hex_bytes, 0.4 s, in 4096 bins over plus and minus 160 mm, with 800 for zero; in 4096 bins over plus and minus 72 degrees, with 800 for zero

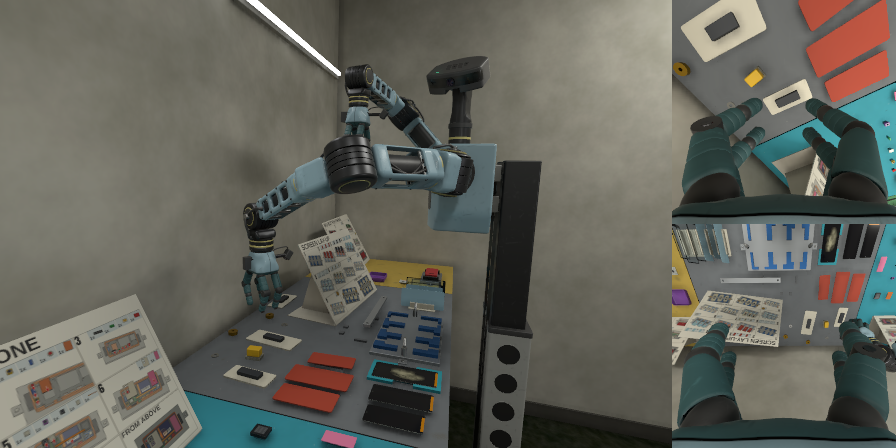R 64 -52 1132, 0 100 0, -31 0 -95, 112, tips 19 -66 131, 19 66 131, -19 66 131, -19 -66 131. L -181 336 888, 1 100 0, 66 -1 -75, 44, tips 19 30 131, 19 -30 131, -19 -30 131, -19 30 131. Base. Camera 521, 0 15 99, 100 -2 0

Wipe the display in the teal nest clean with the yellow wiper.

80080080080080080000080080080080080080080080080080080080081466EA497F5801ABF9B6800800800800800800800800800800800800800800800
